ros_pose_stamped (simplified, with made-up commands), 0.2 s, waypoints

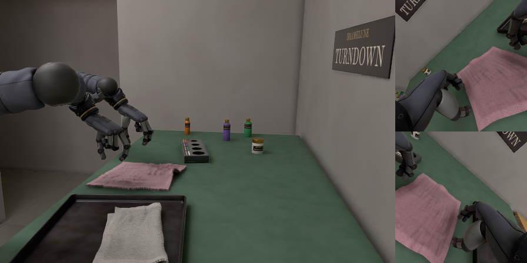R 484 -18 99, 3 -2 -100, 92 -38 4, 47, tips 15 16 124, 24 77 126, 6 77 125, -10 40 66, -22 39 60. L 561 161 99, 4 -1 -100, -92 40 -4, 47, tips 15 -16 124, 23 -78 126, 6 -77 126, -10 -40 66, -21 -39 60. Base. Camera 532 -1087 404, 19 96 -21, 98 -20 1
right_pose: {position: {x: 0.4839, y: -0.0178, z: 0.0987}, orientation: {x: 0.831, y: 0.556, z: 0.009, w: 0.018}}
right_gripper: {position: 0.0466}
right_thumb: {thumb_x: 0.0152, thumb_y: 0.0157, thumb_z: 0.1244}
right_index: {index_x: 0.0240, index_y: 0.0772, index_z: 0.1258}
right_middle: {middle_x: 0.0061, middle_y: 0.0775, middle_z: 0.1251}
right_ring: {ring_x: -0.0097, ring_y: 0.0404, ring_z: 0.0661}
right_little: {little_x: -0.0215, little_y: 0.0392, little_z: 0.0597}
left_pose: {position: {x: 0.5606, y: 0.1612, z: 0.0986}, orientation: {x: -0.550, y: 0.835, z: -0.016, w: 0.012}}
left_gripper: {position: 0.0469}
left_thumb: {thumb_x: 0.0148, thumb_y: -0.0158, thumb_z: 0.1242}
left_index: {index_x: 0.0234, index_y: -0.0778, index_z: 0.1256}
left_middle: {middle_x: 0.0062, middle_y: -0.0775, middle_z: 0.1256}
left_ring: {ring_x: -0.0098, ring_y: -0.0405, ring_z: 0.0663}
left_little: {little_x: -0.0207, little_y: -0.0391, little_z: 0.0598}
base: {forward: 0.0000, left: 0.0000, turn_left: 0.000}

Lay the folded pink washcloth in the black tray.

right_pose: {position: {x: 0.5182, y: -0.0342, z: 0.0619}, orientation: {x: 0.834, y: 0.552, z: 0.009, w: 0.017}}
right_gripper: {position: 0.0461}
right_thumb: {thumb_x: 0.0152, thumb_y: 0.0157, thumb_z: 0.1245}
right_index: {index_x: 0.0239, index_y: 0.0773, index_z: 0.1258}
right_ring: {ring_x: -0.0097, ring_y: 0.0404, ring_z: 0.0654}
right_little: {little_x: -0.0208, little_y: 0.0393, little_z: 0.0584}
left_pose: {position: {x: 0.6036, y: 0.1430, z: 0.0620}, orientation: {x: -0.553, y: 0.833, z: -0.016, w: 0.011}}
left_gripper: {position: 0.0464}
left_thumb: {thumb_x: 0.0150, thumb_y: -0.0154, thumb_z: 0.1242}
left_index: {index_x: 0.0234, index_y: -0.0778, index_z: 0.1255}
left_middle: {middle_x: 0.0062, middle_y: -0.0776, middle_z: 0.1255}
left_ring: {ring_x: -0.0099, ring_y: -0.0407, ring_z: 0.0662}
left_little: {little_x: -0.0210, little_y: -0.0391, little_z: 0.0592}
base: {forward: -0.0001, left: 0.0000, turn_left: 0.000}
